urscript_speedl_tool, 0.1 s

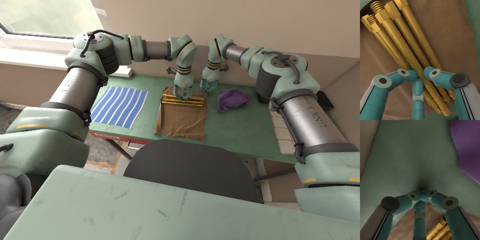R 157 484 537, 0 100 3, -15 3 -99, 0, tips 0 -5 148, 5 4 147, -9 4 148. L 18 461 460, 0 100 0, 14 0 99, 9, tips 0 16 148, 8 -8 145, -7 -8 145. Base. Head 10 56. Camera 1243, 0 83 56, 100 0 0

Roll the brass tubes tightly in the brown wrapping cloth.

speedl(in_tool([0.000, 0.000, 0.000, 0.00, 0.00, 0.00]), a=5) # right
rq_move(167) # right
set_thumb([0.000, 0.000, 0.000]) # right
set_index([0.000, 0.000, 0.000]) # right
set_middle([0.000, 0.000, 0.000]) # right
speedl(in_tool([0.000, 0.000, 0.000, 0.08, -0.02, 0.00]), a=5) # left
rq_move(255) # left
set_thumb([0.000, 0.000, 0.000]) # left
set_index([0.000, 0.000, 0.000]) # left
set_middle([0.000, 0.000, 0.000]) # left
set_base([0.000, 0.000, 0.00])
set_head([0.00, 0.00])
